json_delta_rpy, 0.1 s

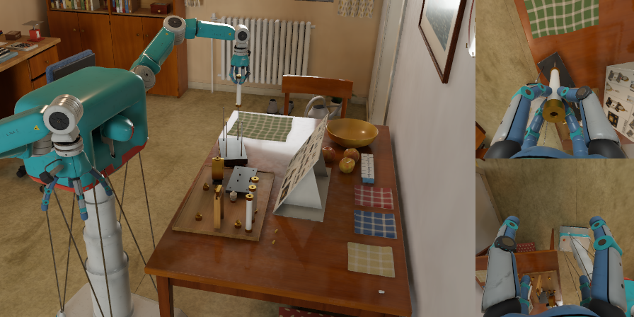R 360 -483 1209, -1 0 -100, -76 65 1, 126, tips 0 -73 123, 72 0 123, 0 72 123, -72 0 123. L 263 734 1084, -2 -1 -100, 73 68 -2, 15, tips 0 14 122, 15 0 122, 0 -14 122, -14 0 122. Base. Camera 1065 -1227 1847, -33 81 -48, 92 39 2

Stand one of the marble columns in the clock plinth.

{"left": {"position": {"x": 0.0, "y": 0.3, "z": -2.0}, "grip": 0.00}}
